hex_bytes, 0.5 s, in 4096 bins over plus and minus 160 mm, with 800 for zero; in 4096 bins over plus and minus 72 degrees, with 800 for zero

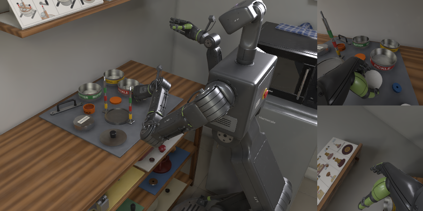R 96 542 1541, -99 -13 3, 2 3 100, 96, tips 15 -12 123, 21 106 124, 4 106 125, -13 107 122, -28 104 102. L -48 888 1405, 2 78 62, 100 1 -4, 41, tips 15 -7 124, 16 -81 126, 6 -44 66, -10 -41 59, -21 -41 54. Base. Camera 933, 3 56 83, 100 -5 0

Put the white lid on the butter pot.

8037FC7FD80080080000080080080080080080080080080080080080080080080085B805792800800800BAC800800800800800800800800800800800800800800800800800800
